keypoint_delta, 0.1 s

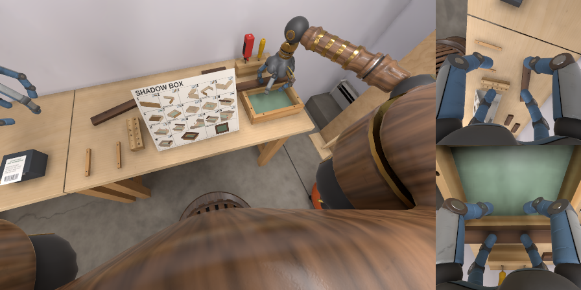R 282 645 654, -2 100 7, -87 -5 50, 86, tips 0 -53 179, 53 0 179, 0 53 179, -53 0 179. L -656 440 346, 0 100 0, -98 0 21, 88, tips 0 54 179, 53 0 179, 0 -54 179, -54 0 179. Base. Camera 744, 0 91 42, 100 0 0

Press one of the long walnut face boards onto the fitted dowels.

R499525502508495481500506485t500500500i500500500m502500503r501498503 L501500502495500500504500498i500500500m500500500r500500500 B500500500
